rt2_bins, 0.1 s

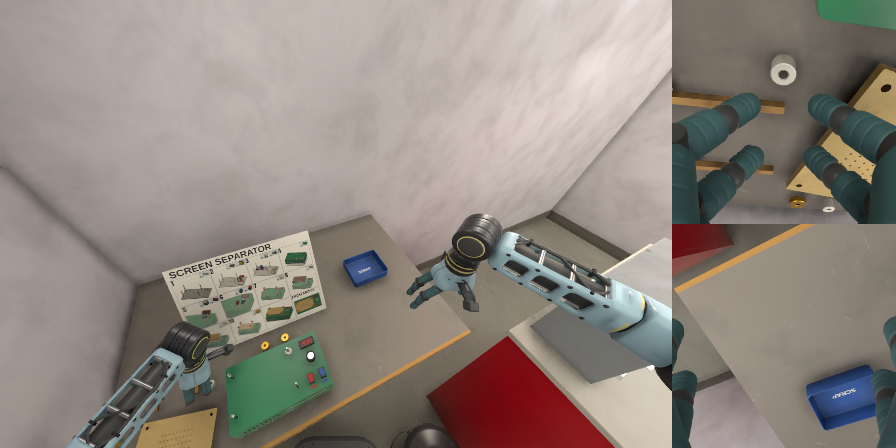R 418 -257 267, 0 0 -100, 0 100 0, 112, tips 19 -66 131, 19 66 131, -19 66 131, -19 -66 131. L 283 372 58, -14 23 -96, -86 -51 1, 27, tips 18 21 132, 19 -21 131, -19 -21 131, -19 21 131. Base. Head 0 43. Camera 136 0 785, 73 0 -68, 0 -100 0

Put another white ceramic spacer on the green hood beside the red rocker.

0 128 128 128 128 128 128 0 128 128 128 128 128 128 128 128 128 128 128 128 128 128 128 128 128 128 194 128 128 128 128 128 128 128 128 128 128 128 128 128 128 128 128 128
